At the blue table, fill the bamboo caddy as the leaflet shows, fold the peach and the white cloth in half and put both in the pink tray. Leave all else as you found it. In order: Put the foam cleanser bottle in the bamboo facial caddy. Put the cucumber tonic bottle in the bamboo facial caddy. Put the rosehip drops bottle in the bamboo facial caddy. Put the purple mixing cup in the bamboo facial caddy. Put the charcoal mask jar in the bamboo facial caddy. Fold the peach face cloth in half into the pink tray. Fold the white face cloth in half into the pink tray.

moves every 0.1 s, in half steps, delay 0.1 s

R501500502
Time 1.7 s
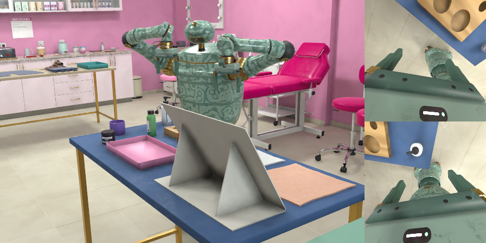C514 R479568777501600500417500556110e426524826 L550582721500600499418500557110e620539737

hold
R500500500e500498500 L501500502e500496500
R500500500e500494500 L501500502e501490502
Re499490503 Le501486502
R501502502e499488503 Le501482502
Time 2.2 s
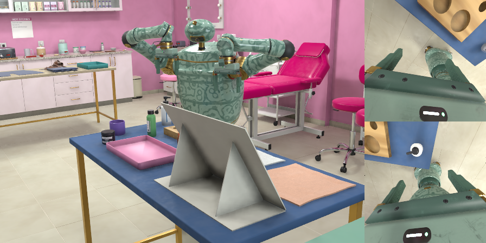C514 R479568777501600500417500556110e426523826 L550582721500600499418500557110e620538737

Re500486504 Le503478503
Re500482504 Le503476503
Re500482504 L501502502e502474504
Re502482504 Le502474504
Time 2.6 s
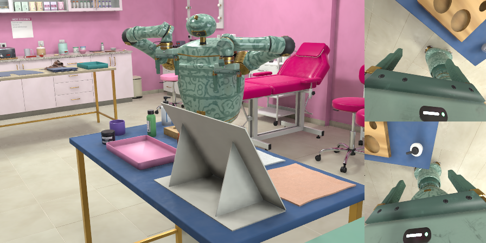C514 R479568777501600500417500556110e426520827 L550582721500600500418500557110e620534737

Re502484504 Le502476504
Re502484504 Le501478502
Re502482504 L503498501e501476502
R498498501e502478505 Le502470504
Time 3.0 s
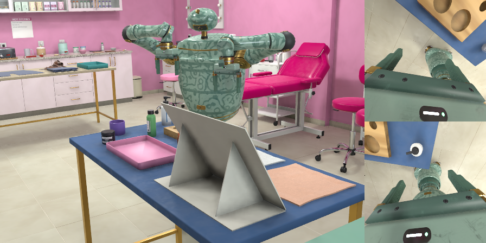C514 R479568777501600500417500556110e427516827 L549583721500600500418500557110e620528738

R501498502e502478505 Le499468503
R501498502e502482504 L501498502e499472503
Re503486503 Le501478502
R500498500 L501498502
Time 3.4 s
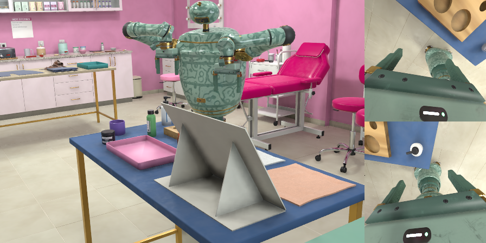C514 R479568777501600500417500556110e427512828 L550582721500600500418500557110e620522739

Re501494502 Le501490502
hold
hold
hold
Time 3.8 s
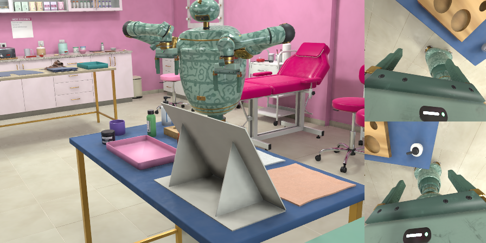C514 R479568777501600500417501556110e428510828 L550582721500600500418500557110e620519739

hold
R485498511500506500500 L488498508500510500500
R467498524500512500500 L472500517500520500496
R440498542500520500500 L449502527500538500500
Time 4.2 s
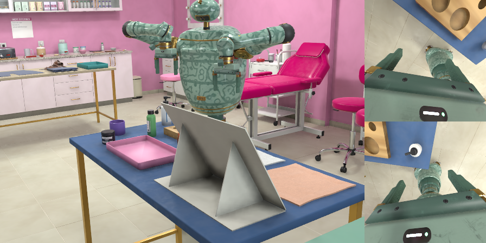C514 R477568778501600500419501559110e427511830 L548582722499600500421500561109e619519739

R418498556500530500500 L429502538500554500497
R407498561500534500500 L416504546500564500500
R411500560500534500500 L408506550500568500496
R432500548501526502500 L406506550500570500500
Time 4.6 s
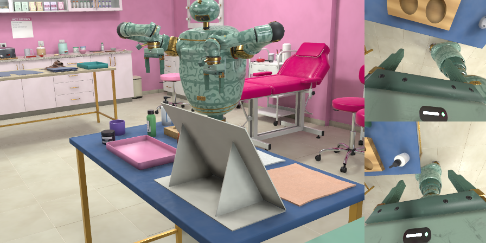C514 R460568789501600499434501575110e417512845 L532583730500600500452500588099e607517734

R457498530501516502500 L408506550501570502497
R480498513 L408506550501572502500
L406506549501572502496
L404506549501572502500
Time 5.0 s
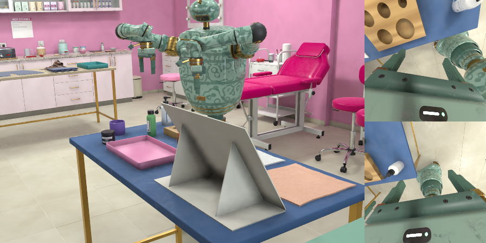C514 R452568795500600499442501581110e412513857 L512585741501600500503500600092e586517730

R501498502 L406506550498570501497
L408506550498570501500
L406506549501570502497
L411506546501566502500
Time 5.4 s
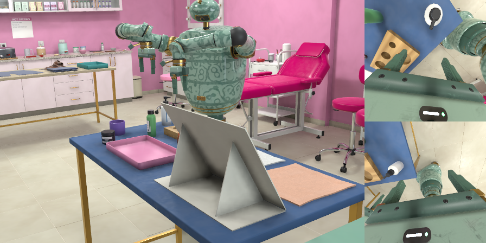C514 R451568795500600500442500581110e412513857 L492587752501600500554500584086e563521732

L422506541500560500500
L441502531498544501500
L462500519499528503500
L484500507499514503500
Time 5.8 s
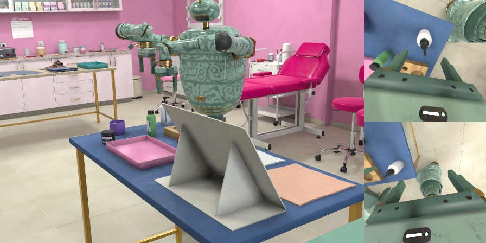C514 R451568795500600500442500581110e412513857 L477588761501600500582499558086e546527738

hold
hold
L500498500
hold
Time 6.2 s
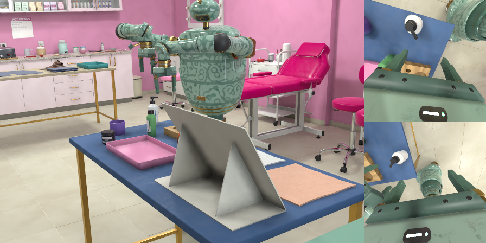C514 R451568795500600500442500581110e412513857 L476588761500600499584500554086e545528738

R499500503500502500500 L498498501
R489500509500506500500 L485498505
R475498518500510500500 L467498510
R455498531500516500500 L442496517
R441500539500522500500 L424494521
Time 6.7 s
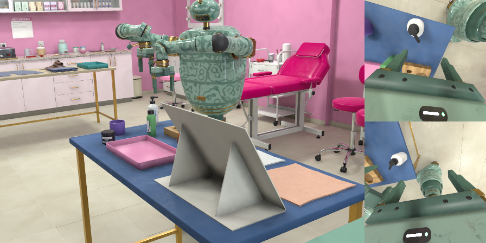C514 R449568796500600500445500583110e412514860 L472588762500600500584500554086e541528740

R448500536500520500500 L434496519501500502500
R465500524500514500500 L454496514
R485498511 L478496505
L494498501
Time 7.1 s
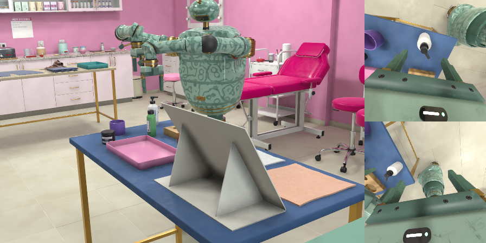C514 R438568804501600499457501590110e409516871 L459587766500600500584499554086e530529749

hold
hold
L500522500
L502548499
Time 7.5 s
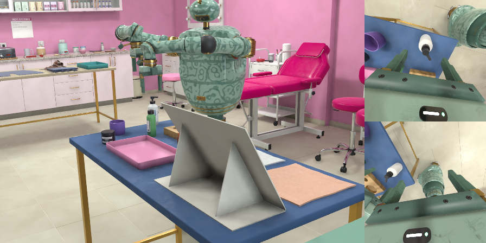C514 R438568804500600500457501590110e409516871 L458587766500600500584500554086e529530750

L503578501
L503594501498500501500
L501586502
L500560500
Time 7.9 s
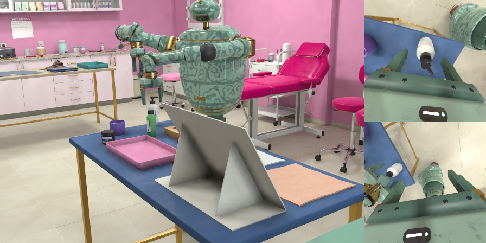C514 R438568804500600500457501590110e409516871 L458605766500600500584500555086e529539750

L502532499
L502514499500502500460
L501504502500500500460
L501500502500500500460
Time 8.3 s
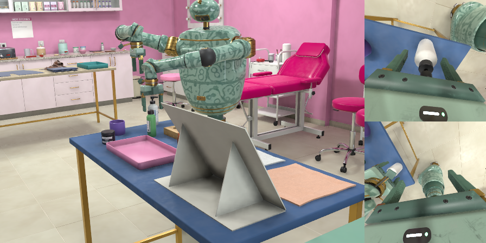C514 R438568804500600500457501590110e409516871 L458612766500600500584500554069e528545750

L501498502500500500460
L500496500498500501490
L500486500498500501490e500484500
L503470501500498500490
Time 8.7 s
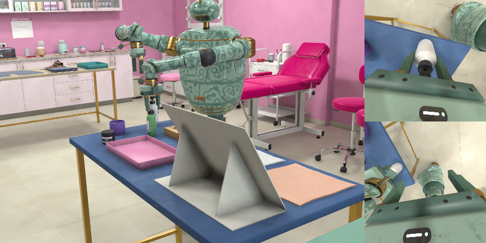C514 R438568804500600500457500590110e409516871 L458611766500600499584501554051e528545750

L507452501500494500500
L514440498500486500500
L531448495500468500500
L548462494500452500500
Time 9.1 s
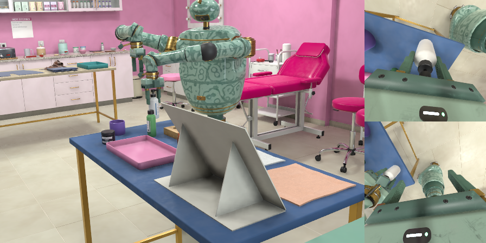C514 R437568804500600500457501590110e409516871 L460601765499600499579501561051e530538749

L560478493502440499500
L566486490503434501500
L568490491500430500500
L568490491500430500500
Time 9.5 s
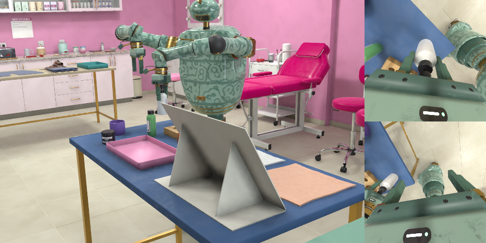C514 R438568804500600500457501590110e409516871 L473597763499600499545501589051e539530741

L568490491502430499500
L568490491502430499500e552456484
L564490491502434499500e548454490
L558490494500440500500e546464490
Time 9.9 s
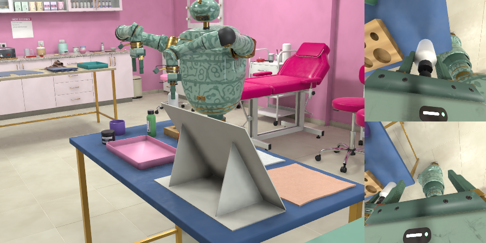C514 R438568804500600500457501590110e409516871 L487596761499600499495501600051e551521737

L544492496500456500500e534476493
L527494497502472499500
L513496499502486499500
hold
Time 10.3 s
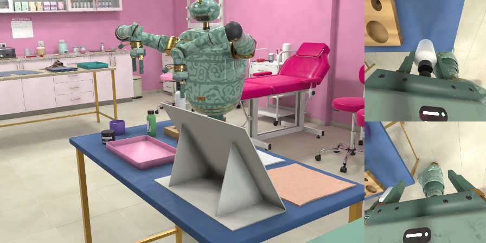C514 R438568804500600499457501590110e409516871 L495594760500600500467500594051e558515735

hold
hold
B501501500
B502504499
B505507498
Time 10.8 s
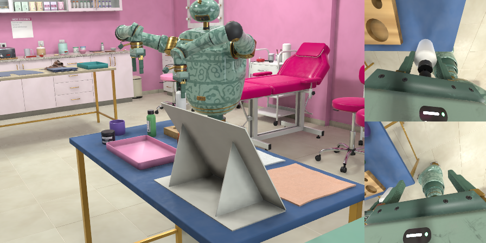C514 R438568804500600499457501590110e409516871 L495595760500600500466500594051e559515735

B508511497
B511515497
B513519496
B515523495
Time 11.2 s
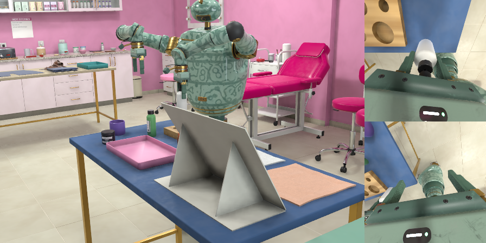C514 R439568798500600499458501591110e411516867 L496595754500600500467500594051e560515729

B518526494
B520528493
B521531492
B523533492
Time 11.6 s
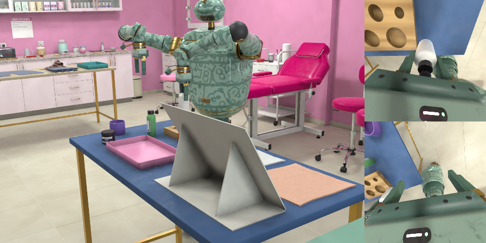C514 R443568787500600500460501592110e416516857 L499595742500600500469500595051e562515717

B524535492
B525536492
B526537491
B526538491
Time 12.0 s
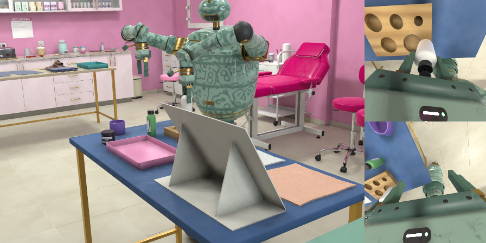C514 R448568772500600499462501593110e423516843 L503595726500600500471500596051e565515699

B526538491
B526538491
B526537492
B525535492
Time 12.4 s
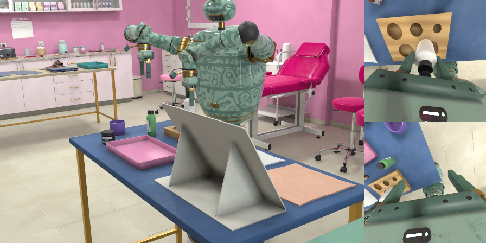C514 R453568756500600499465501594110e429516828 L506595708500600500474500596051e568515680

B523533492
B522532492
B520530493
B518527494
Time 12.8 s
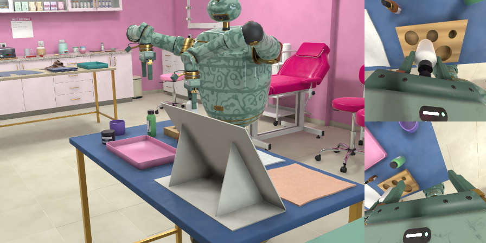C514 R456568742500600500467500594110e435516814 L509595693500600500476500597051e570515663

B516523495
B514520495
B512516496
B509512497
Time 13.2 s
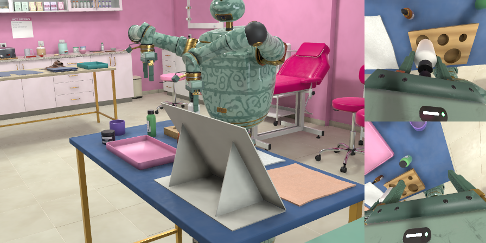C514 R459568733500600500468500595110e438516804 L510595683500600500477500597051e571515651

B506509498
hold
hold
hold
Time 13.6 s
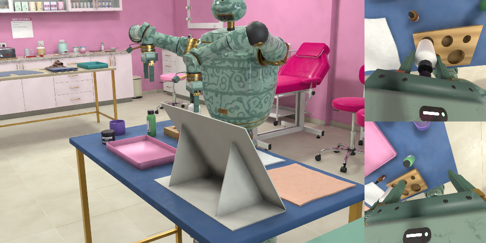C514 R459568729500600500469500595110e440516800 L511595679500600500478500598051e571515646

hold
hold
R501508493500508500497 L502508499
R502520486500518500500 L503516501
